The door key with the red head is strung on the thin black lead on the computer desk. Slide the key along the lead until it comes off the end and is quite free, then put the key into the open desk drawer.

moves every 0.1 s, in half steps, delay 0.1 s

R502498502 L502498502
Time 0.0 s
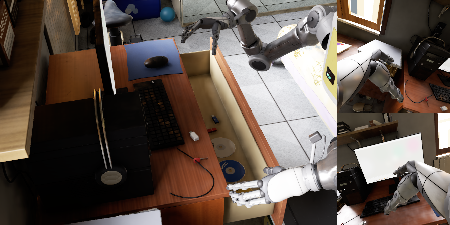C540 R517701584457553427410465527103t509490633i525612635m507613635r489613631e591759646 L540705425451559564581503559104t509510633i525388635m506387635r489387631e636749406

Ri499500500m500498500
Ri497500500m499479498r500489501
Ri494500500m498453484r499455493
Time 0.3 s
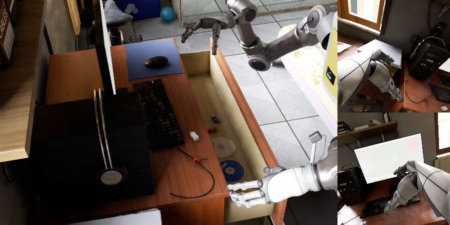C540 R517701584457553427410465527103t509490633i524612635m507611635r489613631e591759646 L540705425451559564581503559104t509510633i525388635m506387635r489387631e636749405

Ri493500499m500442458r499437468 L502498500
Rm501460454r500448443
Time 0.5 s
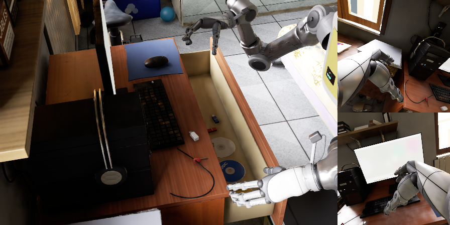C540 R517701584457553427410465527087t509490633i520612635m505575626r488580629e591759646 L540705425451559564581503559104t509510633i525388635m506387635r489387631e636749405

Rm502484468r500477450
Rr501495478
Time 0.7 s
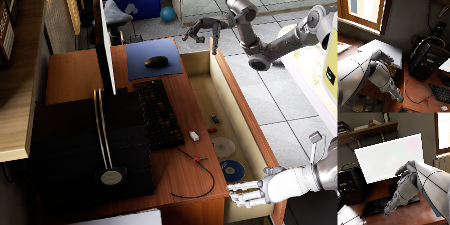C540 R517701584457553427410465527074t509490633i517612634m506548591r488543586e591759646 L540705425451559564581503559104t509510633i525388635m506387635r489387631e636749405

Rm500499493r501500493
Rr501501497
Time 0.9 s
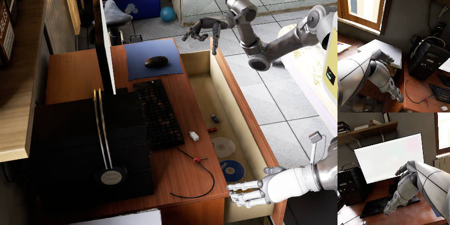C540 R517701584457553427410465527073t509490633i517612634m507547584r488542575e591759646 L540705425451559564581503559104t509510633i525388635m506387635r489387631e636749405

R501500496502498502500t501505501i500492502m500500497
R501502487505496503500t501508501i499488502
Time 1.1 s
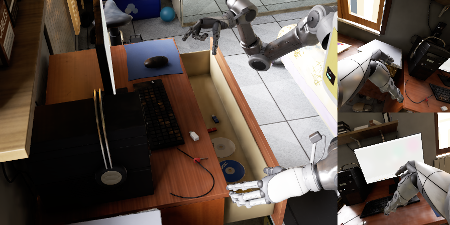C540 R517701584457553427410465527073t509490633i517612634m506547581r489543572e591759646 L540705425451559564581503559104t509510633i525388635m506387635r489387631e636749405

R503504477510492506500t502510500i500487501
R504506462517488511500t502510500i500489500
